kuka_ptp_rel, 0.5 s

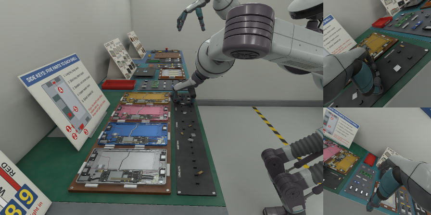R joints 141 74 -65 111 86 -95 35, 648 -418 360, 0 0 -100, 100 0 0, 119, tips 21 -14 152, 30 130 154, 6 130 155. L joints 145 24 -118 119 53 -61 98, 688 -76 -5, 1 -5 -100, -98 20 -2, 17, tips 24 -32 133, 25 -83 136, 9 -55 84. Torso joints 272. Base. Camera 693 970 444, 9 -91 -41, -100 -10 -1

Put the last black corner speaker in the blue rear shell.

R: PTP_REL {A1 -0.07, A2 0.03, A3 -0.04, A4 0.11, A5 -0.03, A6 0.06, A7 0.07}
L: PTP_REL {A1 2.66, A2 2.66, A3 0.20, A4 0.94, A5 2.79, A6 2.12, A7 -4.37}
L: GRIP(2.5)
L: SET_middle({middle_x 0.0, middle_y 0.0, middle_z -2.6})
SET_torso({t1 1.0})
